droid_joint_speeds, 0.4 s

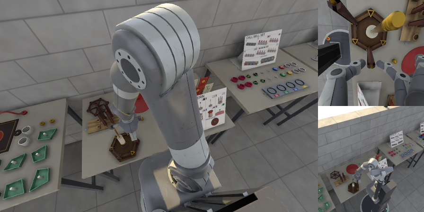R joints -36 16 -6 139 -6 25 23, 377 175 954, 7 1 -100, 100 0 7, 30, tips 0 -27 175, 30 120 161, 0 25 178, -30 121 161. Torso joints 821. Base. Camera 9 133 1681, 55 -19 -81, -33 -95 0

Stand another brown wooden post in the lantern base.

[-0.02, -0.12, -0.02, -0.01, -0.06, 0.15, -0.02, 0.80, 0.000, -0.002, 0.000, 0.000, 0.004, -0.003, 0.000, 0.002, 0.000, 0.000, 0.003, 0.000, 0.000, 0.000, 0.000, 0.000]
